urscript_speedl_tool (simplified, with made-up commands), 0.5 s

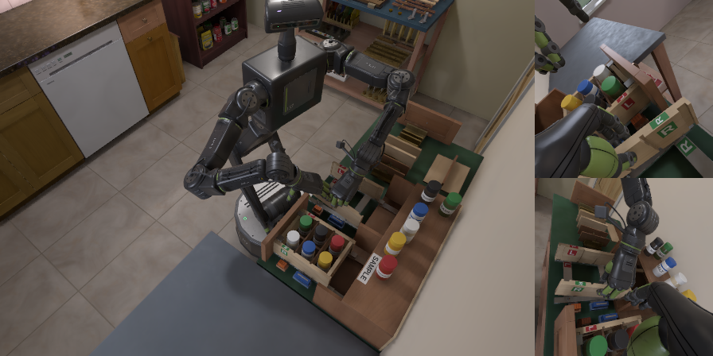R 124 949 657, 0 100 1, 98 0 22, 96, tips 15 -12 123, 21 106 124, 4 106 125, -13 107 122, -28 104 102. L 250 1080 728, 3 100 7, 72 -7 69, 8, tips 17 -38 125, 23 -61 125, 3 -61 126, -10 -40 66, -21 -39 60. Base. Camera 1213, 0 79 61, 100 1 0

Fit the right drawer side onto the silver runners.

right: speedl(in_tool([0.000, 0.000, 0.000, 0.00, 0.00, 0.00]), a=5)
right: rq_move(0)
right: set_thumb([0.000, 0.000, 0.000])
right: set_index([0.000, 0.000, 0.000])
right: set_middle([0.000, 0.000, 0.000])
right: set_ring([0.000, 0.000, 0.000])
right: set_little([0.000, 0.000, 0.000])
left: speedl(in_tool([-0.002, 0.002, 0.016, 0.05, -0.02, -0.09]), a=5)
left: rq_move(255)
left: set_thumb([0.000, 0.000, 0.000])
left: set_index([0.000, 0.000, 0.000])
left: set_middle([0.000, 0.000, 0.000])
left: set_ring([0.000, 0.000, 0.000])
left: set_little([0.000, 0.000, 0.000])
set_base([0.000, 0.000, 0.000])
